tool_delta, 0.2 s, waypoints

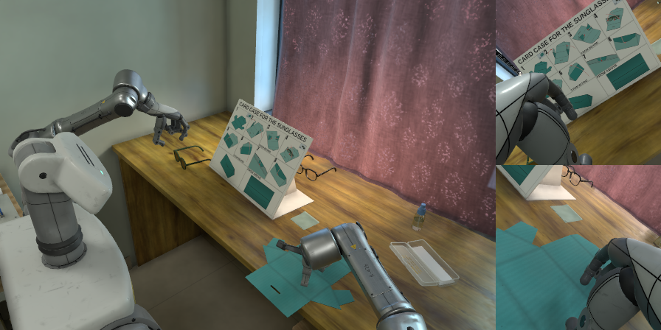R 183 791 760, -11 99 8, 47 -2 88, 30, tips 14 19 122, 17 83 123, 7 47 80, -11 43 72. L -234 577 1116, 4 100 -3, -80 1 -59, 32, tips 14 -17 124, 17 -83 125, 7 -47 80, -11 -43 71. Base. Camera 1565, 1 51 86, 100 -2 0

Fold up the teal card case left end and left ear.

R500500499t500500500i500500500m499500500r500500499 L515474520502505500501t500500500i500500500m500500500r500500500 B500500500
